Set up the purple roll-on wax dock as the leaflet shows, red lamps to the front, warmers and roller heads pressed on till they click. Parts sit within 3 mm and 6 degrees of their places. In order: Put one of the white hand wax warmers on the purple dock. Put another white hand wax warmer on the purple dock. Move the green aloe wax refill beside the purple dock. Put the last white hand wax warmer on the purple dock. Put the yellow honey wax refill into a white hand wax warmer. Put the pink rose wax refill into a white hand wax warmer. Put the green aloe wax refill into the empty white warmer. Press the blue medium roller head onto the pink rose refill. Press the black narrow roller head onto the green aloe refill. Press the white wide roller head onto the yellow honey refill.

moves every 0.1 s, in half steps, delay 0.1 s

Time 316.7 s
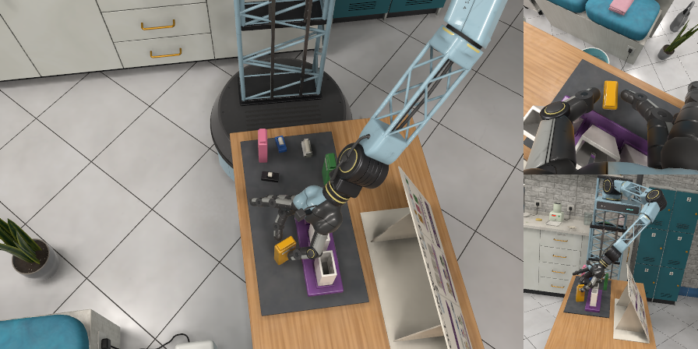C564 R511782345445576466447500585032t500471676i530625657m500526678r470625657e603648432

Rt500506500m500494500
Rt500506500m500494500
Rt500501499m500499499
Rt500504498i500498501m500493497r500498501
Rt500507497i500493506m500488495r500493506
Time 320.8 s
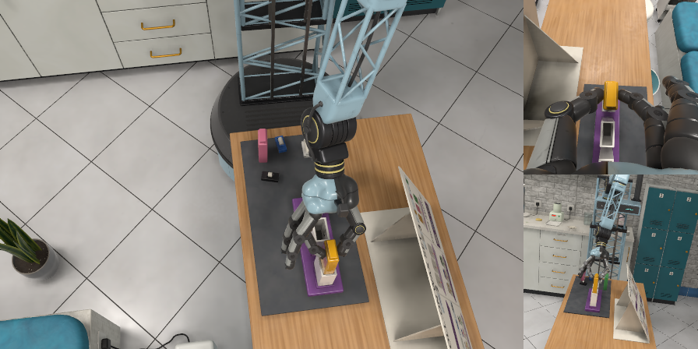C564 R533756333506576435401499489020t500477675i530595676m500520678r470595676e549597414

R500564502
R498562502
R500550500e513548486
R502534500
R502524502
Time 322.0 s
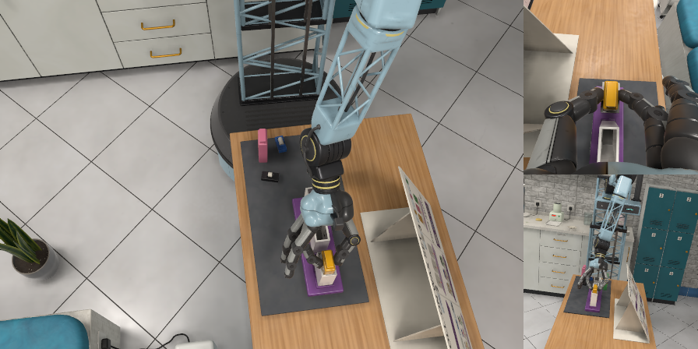C564 R534772333506576435401499489022t500476676i530595676m500522678r470595676e551610409

hold
R500500500t500499500m500501500
hold
Rt500495500i500502499m500505500r500502499
Rt500491500i500514492m500510500r500514492
Ri500520489r500517491
Rt500494500i500518489r500516490
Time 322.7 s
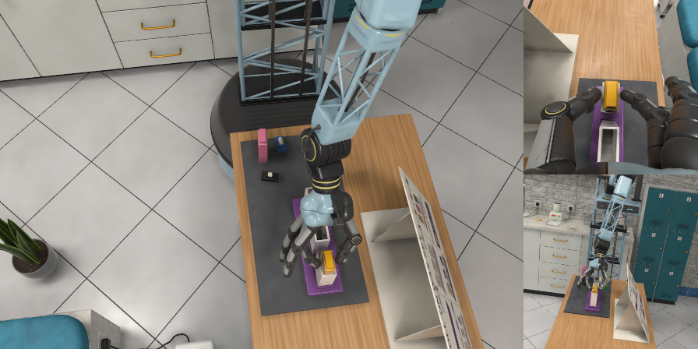C564 R534772333506576435401499489038t500469676i530606670m500530678r470606670e551610409

Ri500513491m500502500r500514491
R498484500i500511492r500512491
R498458500i500508494r500509493
R491434504i500505496r500505495
R477422514498502500500r500503497e486428524
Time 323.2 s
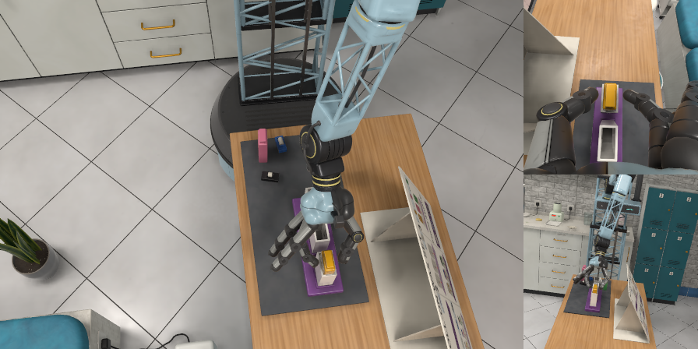C564 R533765333506576435401499490043t500466676i530622659m500532678r470622659e550604411

R454440528496504499500i500503497e479444516
R429478544494506499500e469480501
R416512562494506499500e464510487
R419528579494506499500i500504496e468526484
R438524592494504499500e478526486
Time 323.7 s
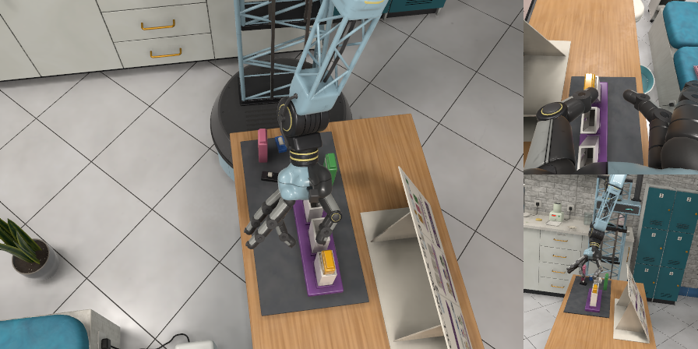C564 R517760345503573432400499494043t500466676i530622659m500532678r470624657e543599411

R456518606494504499500e486522489
R467514612e494522491
R473514615496502499500e496526489
R475512615e490532488
R477514616498502500500e486538485
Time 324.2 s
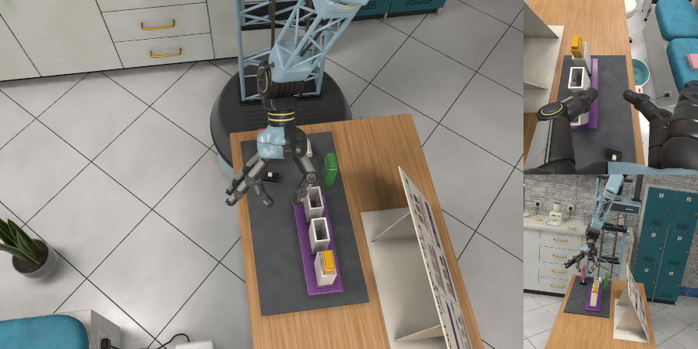C564 R508763373502571429400499496043t500466676i530622659m500532678r470624657e541605409

R475512615498502500500e487544483
R475512615496504499500e481556480
R475512615e477564480
R475514617e469578480
R477514616498502498500e467584480
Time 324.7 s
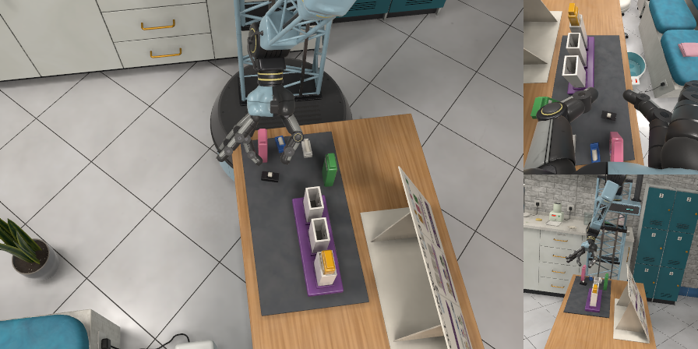C564 R502766402500569428400499499043t500466676i530622659m500532678r470624657e536618404

R475514615496502497500e463598479
R480516600
R484520574498500500500
R490518543
R496512520498500500500
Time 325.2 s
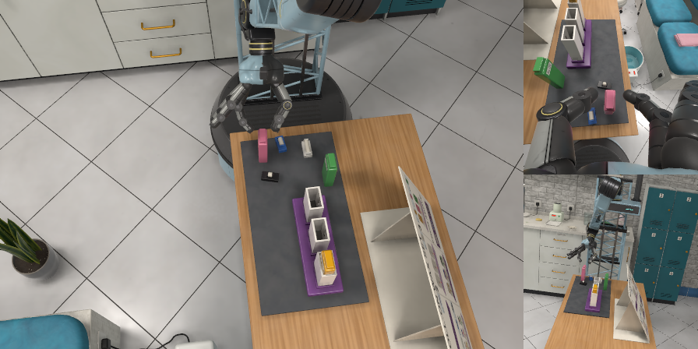C564 R498769423500568427400500500043t500466676i530622659m500532678r470624657e528638401

R499506508
hold
hold
hold
R503516496
R503532492498500500500e502530498
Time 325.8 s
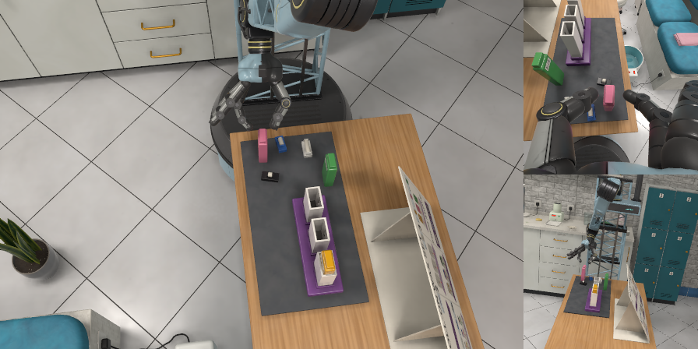C564 R498771424500568426400500500043t500466676i530622659m500532678r470624657e527640401

R504544491
R504544491
R501540494e500532500
R499530494e504524501
R501518496
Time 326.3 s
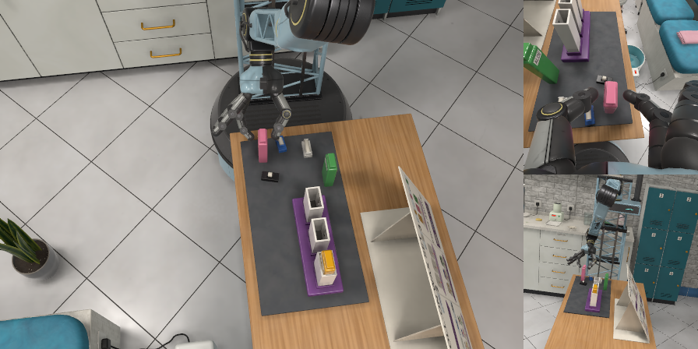C564 R498781422500567426400500500043t500466676i530622659m500532678r470624657e527649401

R500506498
hold
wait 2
Rt500503500i500503497m500496500
Rt500505500m500494500
hold
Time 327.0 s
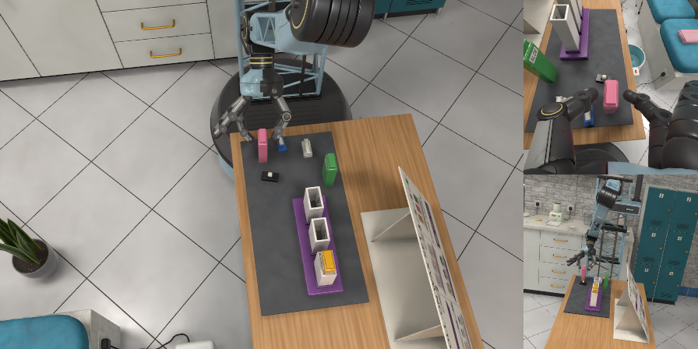C564 R498782422500567426400500500040t500467676i530622660m500531678r470624657e527650401

Rt500505500i500503497m500494500
Rt500505500m500495500
Rt500505500m500494500
Rt500505500m500494500
Rt500505500m500494500
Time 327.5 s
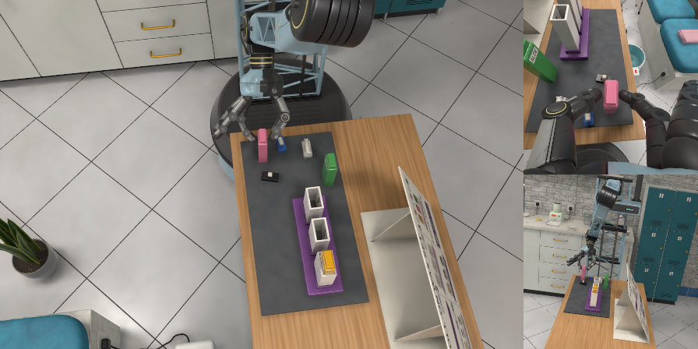C564 R498782422500567426400500500025t500474676i530621661m500522678r470624657e527650401

Rt500500501m500499499
Rt500503499i500503497m500494497r500499501
Rt500506497i500499500m500488495r500496504
Rt500509496i500495504m500485494r500493506
R502486498i500494505r500492506
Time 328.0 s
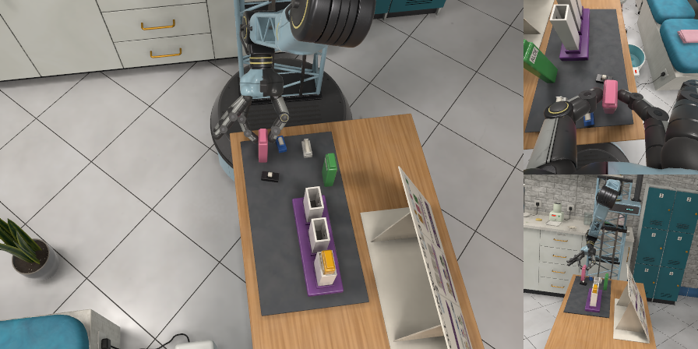C564 R498782422500567426400500500021t500476676i530617663m500520678r470622659e527650401

R503458492t500509497i500495504m500486495r500492506
R511434475i500496503r500492506e522418502
R523422453500498500500r500492505
R534422435500496500500i500497502r500492505
R538424426r500492505e542364524
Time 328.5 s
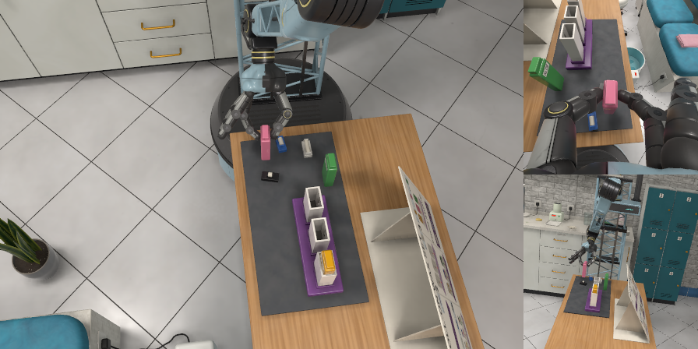C564 R501769415501567426400500499020t500476675i530610669m500520677r470609668e533629402

R537426421500496500500r500492505e543368532
R539426420i500499500r500492505e540370540
R542432416500496500500i500499501r500492504e537378543
R544440413500496500500i500498501e535392545
R547452407500496500500i500496502e531410542
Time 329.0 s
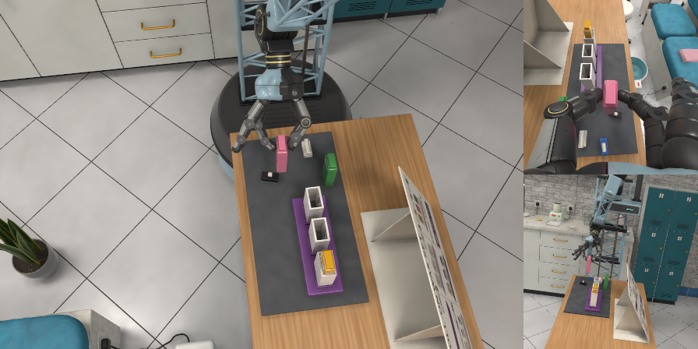C564 R511752395503567426400500496020t500476675i530608670m500520677r470598675e542598412

R550466403500496500500i500498501r500498501e528430538
R550480401500496500500i500497502e527454529
R551492399500496500500i500496502e525476519
R551500399500496500500i500497502r500499500e523490510
R550508401500496500500e522502504
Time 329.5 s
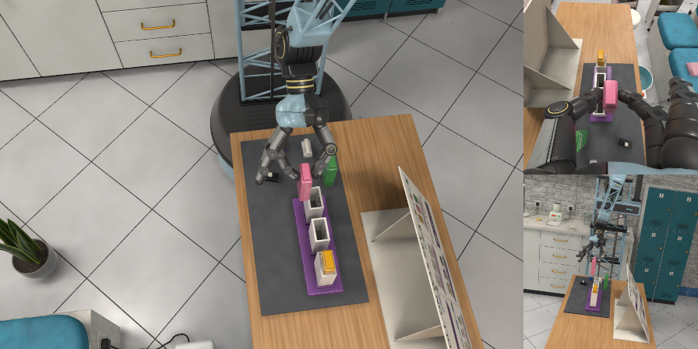C564 R524746370506567426400501492020t500476675i530602674m500520677r470595676e549587418

R542514416500496500500i500499500e518512499
R529522440i500500499
R516522468
R506512487i500497501
R502504498i500495502
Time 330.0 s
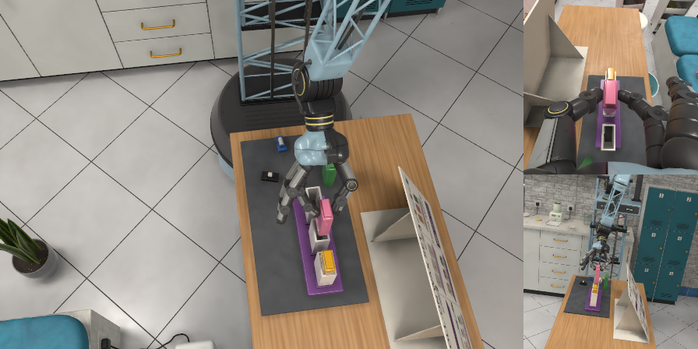C564 R532750354508567426401501490020t500476675i530601673m500520677r470594676e551591417

R500500502i500494503
hold
hold
R498506502500498502500
R496514501
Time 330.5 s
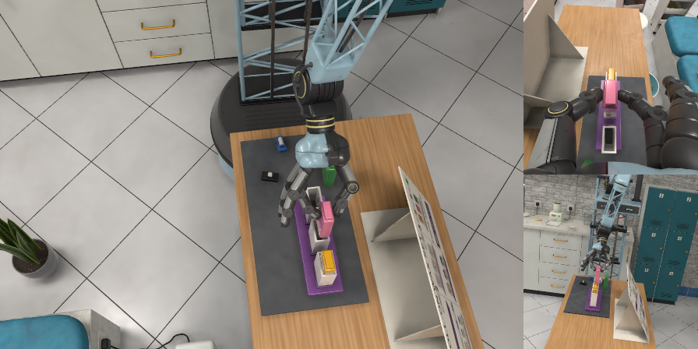C564 R532750354508567426401501490020t500476675i530595676m500520677r470594676e552592416

R496520501502500502500
R498524500
R500532500
R500542502
R498556502e510558479
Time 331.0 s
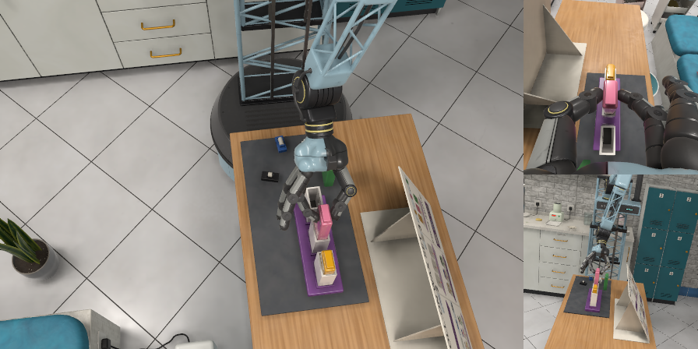C564 R531757354507568427401499489020t500476675i530595676m500520677r470594676e552599413

R500564500
R502562500
R500550500
R498534502
R500522502
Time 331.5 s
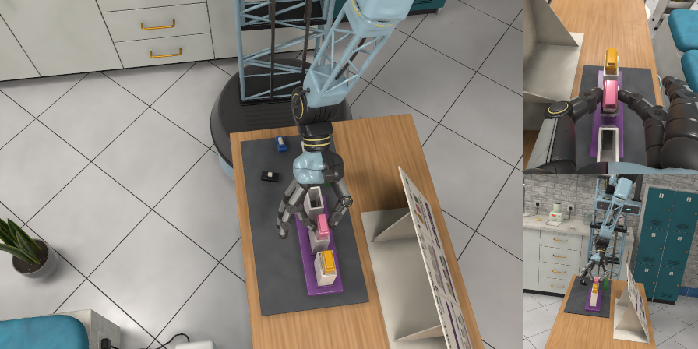C564 R531771354507568427401499490020t500476675i530595676m500520677r470594676e553613409

hold
R500504502
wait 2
Rt500507498m500490497
R500502502t500502499m500496499
Rt500499500m500501500
hold
Rt500499500
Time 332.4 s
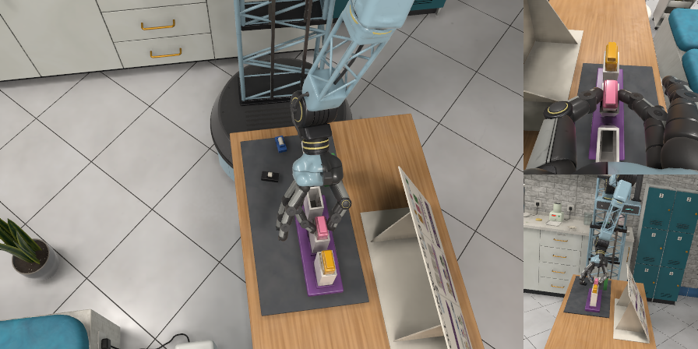C564 R531773354507567427401499490022t500475675i530595676m500521678r470594676e553614409

R500500500t500499500m500501500
Rt500497500m500503500
Rt500492500i500510495m500508500r500510495
Rt500491500i500517491m500510500r500517491
Rt500494500i500517490m500507500r500517491
Ri500516489m500504500r500516490
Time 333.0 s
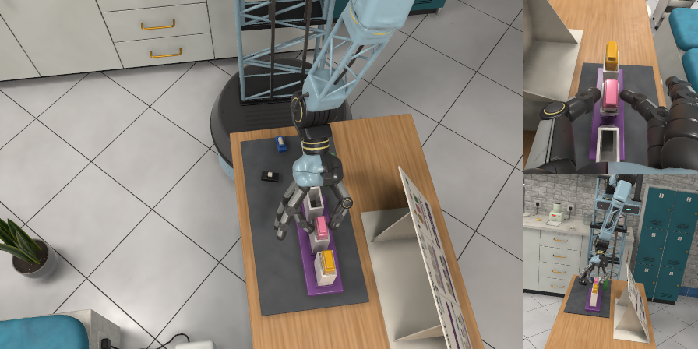C564 R531773354507568427401499490039t500468675i530607671m500530678r470606670e553614409

R500488502i500513490r500514490e507492505
R499466504i500511491r500511491
R503446517i500507494
R508438536
R515454564r500505496e523456520
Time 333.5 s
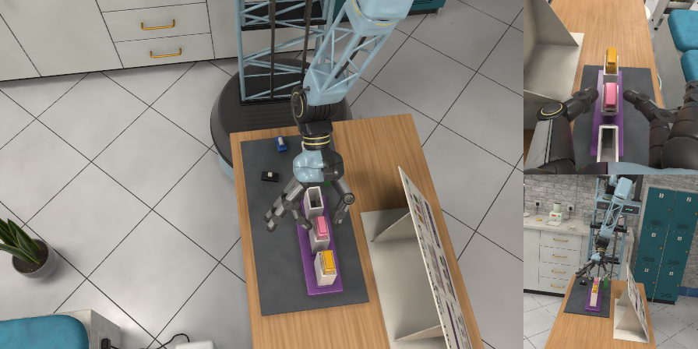C564 R531766357507568427401499490042t500467675i530623658m500532678r470621660e553605412

R519480583i500501499r500505496e532486514
R521504595500502500500e535514508
R520518601r500501499e534530502
R520520601e535538500
R522520602498502500500e539544499
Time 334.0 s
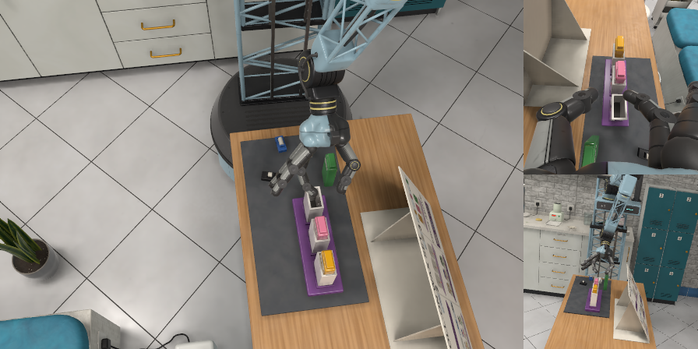C564 R536763378506568427400499490042t500467675i530624657m500532678r470624658e562606414

R522520602e537548499
R523520600500502498500e536552501
R517520584
R511524561
R506520534
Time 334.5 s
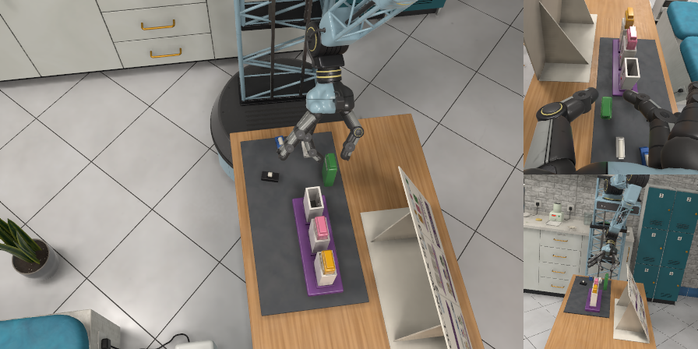C564 R541768402506568427400500492042t500467675i530624657m500532678r470623658e570618414

R503512515
R501504504
hold
hold
hold
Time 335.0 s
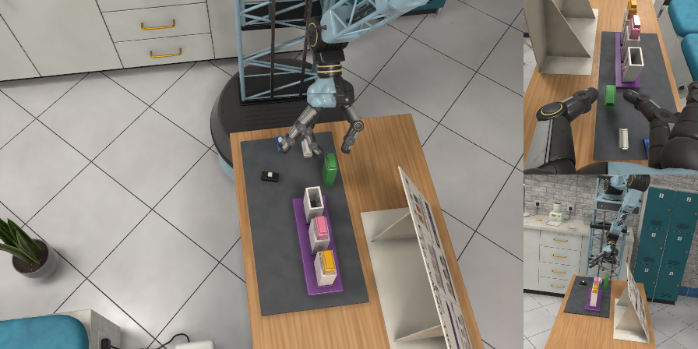C564 R542770405506568427400500492042t500467675i530624657m500532678r470623658e570620413

R501516496
R501532492500502500500
R502544488e503542494
R502544488e505540495
R501538494e505538497
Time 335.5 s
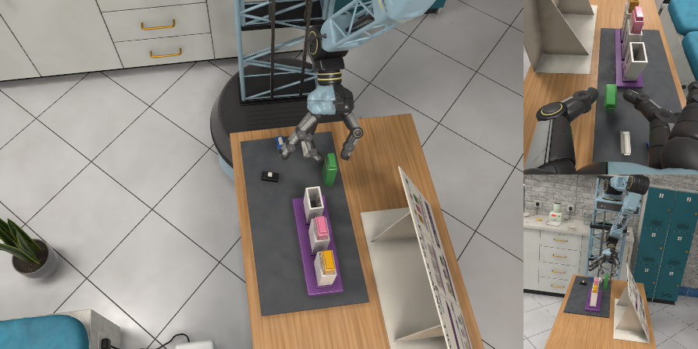C564 R543777402506567426400500493042t500467675i530624657m500532678r470623658e570628412

R499530496
R498518498
hold
R500500500
hold
hold
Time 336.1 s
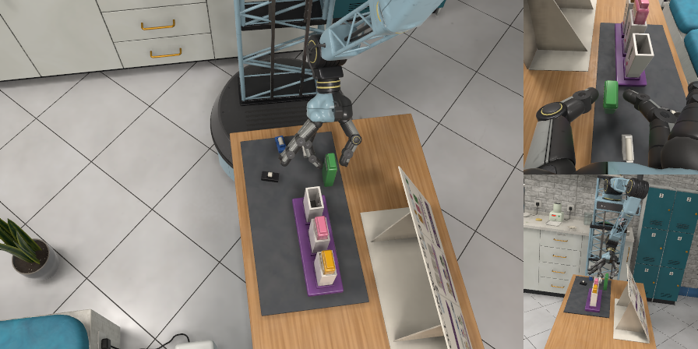C564 R542782402505568426400500493042t500467675i530624657m500532678r470623658e570632412

Rt500502500m500497500
R500500500t500504500m500495500
hold
Rt500504500m500495500
Rt500504500m500495500
Rm500495500
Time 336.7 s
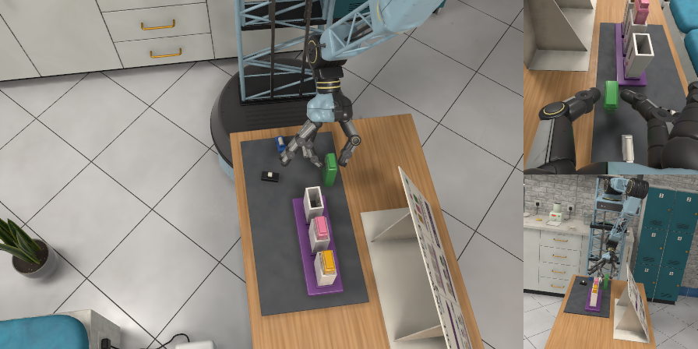C564 R542782402505568426400500493031t500471675i530624657m500526678r470623658e570632412

Rt500504500m500495500
Rm500495500
Rt500504500m500495500
Rm500499500
Rt500501500i500500501m500497499r500501499
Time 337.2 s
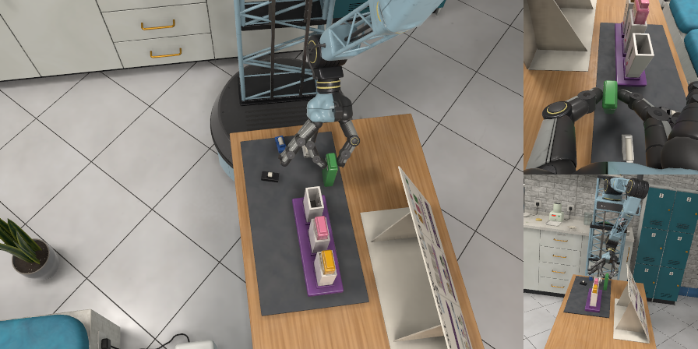C564 R542782402505568426400500493022t500475676i530624657m500521678r470623658e570632412

Rt500504499i500496503m500491497r500498501
Rt500507497i500493506m500485494r500494505
Rt500508497i500493506r500492507
R500484498t500509497i500492506m500486495r500493505
R499454496i500492506r500494504
